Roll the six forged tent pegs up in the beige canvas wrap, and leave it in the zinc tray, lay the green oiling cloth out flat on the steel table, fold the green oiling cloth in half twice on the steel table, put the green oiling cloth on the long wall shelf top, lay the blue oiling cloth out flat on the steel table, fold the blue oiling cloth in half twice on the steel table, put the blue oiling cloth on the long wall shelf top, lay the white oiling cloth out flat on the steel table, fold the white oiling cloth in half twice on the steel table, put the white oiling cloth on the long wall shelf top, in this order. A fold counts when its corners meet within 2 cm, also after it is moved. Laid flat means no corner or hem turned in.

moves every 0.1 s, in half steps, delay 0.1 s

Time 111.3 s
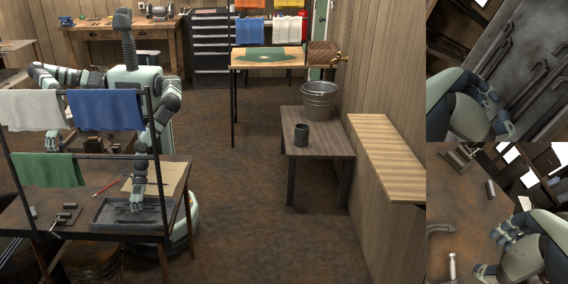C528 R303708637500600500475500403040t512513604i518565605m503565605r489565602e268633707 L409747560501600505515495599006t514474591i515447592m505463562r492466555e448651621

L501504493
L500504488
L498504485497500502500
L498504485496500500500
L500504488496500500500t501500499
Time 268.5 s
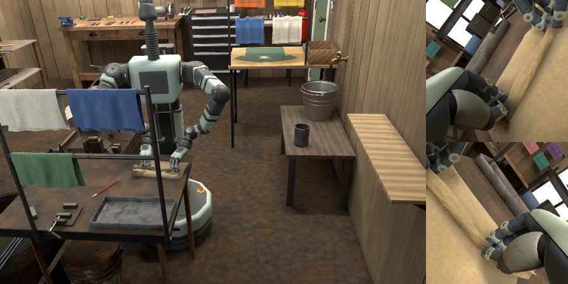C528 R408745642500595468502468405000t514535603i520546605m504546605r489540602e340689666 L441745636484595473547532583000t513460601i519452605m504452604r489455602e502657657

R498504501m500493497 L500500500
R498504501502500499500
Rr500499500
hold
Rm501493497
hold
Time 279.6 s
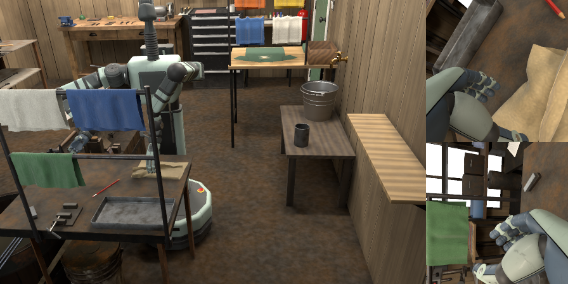C528 R336693614538455419445559441039t513514604i518565605m503566605r489566602e295666700 L415737632501600508520492598068t512501604i518421606m503421605r489421602e454627654

hold
hold
R504496502 L504498502
hold
R504498502
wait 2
L501502502
L501506502
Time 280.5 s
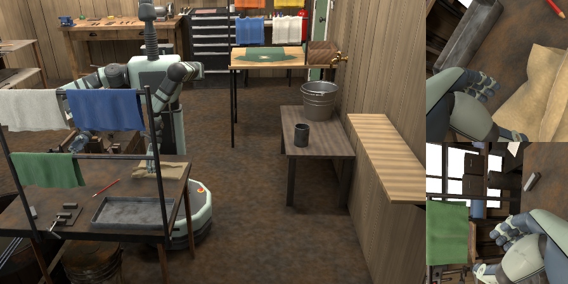C528 R337693614538455419445559441039t513514604i518565605m503566605r489566602e295666700 L416736632501600508520492598068t512501604i518421606m503421605r489421602e454627654

L501512502497500499500
L501518502496498500500
L501522502496498500500
L499524503496500500500
L499524503496500500500
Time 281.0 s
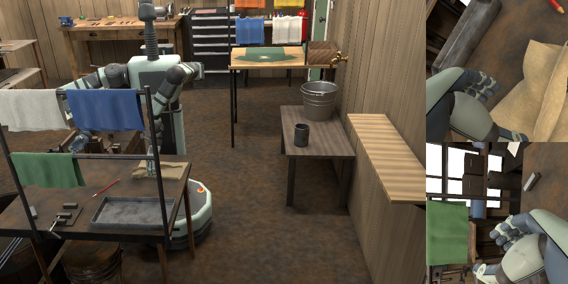C528 R336693614538455419445559441039t513514604i518565605m503566605r489566602e295666700 L415740632501600506519494598068t512501604i518421606m503421605r489421602e452630653

L499522503497500502500
L501514502
L501508502498500501500
hold
L501500502
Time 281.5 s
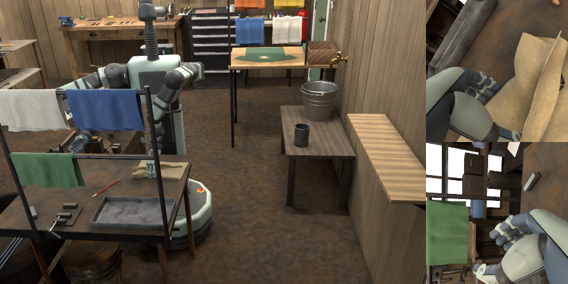C528 R337693614538455419445559441039t513514604i518565605m503566605r489566602e295666700 L415746632501600504519496598068t512501604i518421606m503421605r489421602e451635653

hold
Lt500496500i500503500m500503500r500503500
Li499501500m500501500
Lt500490501i499505501m500503500
Lt500499500i500502500
Lt500498500i500502500m500505500r500504500
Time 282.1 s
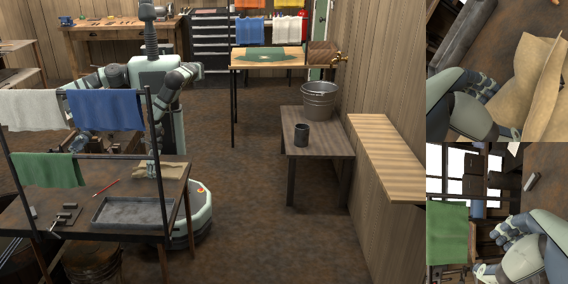C528 R337693614538455419445559441039t513514604i518565605m503566605r489566602e295666700 L415746632501600504519496598058t513494605i517425606m503424605r489423602e451635653

L502500503i500501499
Li500502500
Lt500498500i500499500r500503500
Lt500491500i500503500m500503500r500504500
Lt500501500i500499500m500501500r501500500
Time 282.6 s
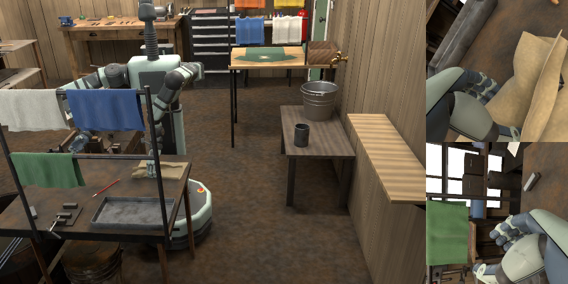C528 R337693614538455419445559441039t513514604i518565605m503566605r489566602e295666700 L415746632501600504519496598053t513492605i517426606m504428605r489429602e451636653

Lt500496500i500503500m500502500r500502500
Lt500501500i500501500r500501500
Lt500499500i500504500m500502500
Lt500499500i500499500m500501500r500502500
Lt501490499i500504500m500503500r500504500
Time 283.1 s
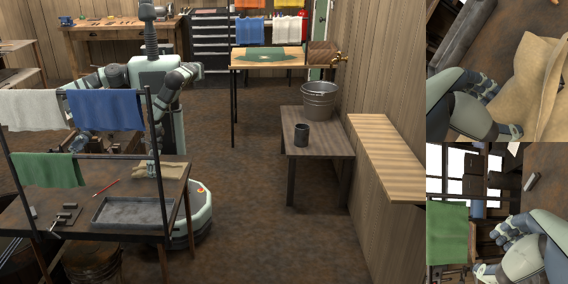C528 R337693614538455419445559441039t513514604i518565605m503566605r489566602e295666700 L415746632501600504519496598049t513491605i517429606m504430605r489430602e451636653

L502498503t501483497i500508499m500505499
Lt501479496i500511499m500507499r500503500
Lt501486498i500508499m500507499r500504500
Lt501493499r500505500
Lt501496500i500505500
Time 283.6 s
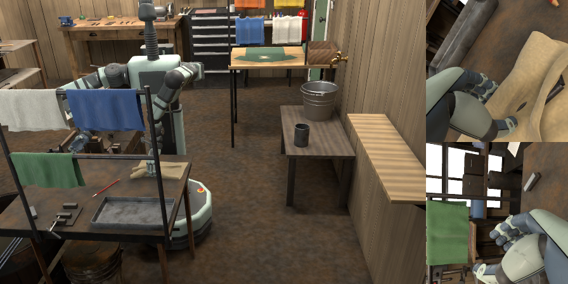C528 R336693615538455419445559441039t513514604i518565605m503566605r489566602e295666700 L415745632501600503519497598033t512479603i517434605m504434605r489435602e451635653

Lt501500500i500502500m500502500r500501500
Lt500503501i500503500m500502500
Lt500498500m500501500r500503500
Lt501489498i500506499m500503499
L503504505t502481495i500510498m500505499
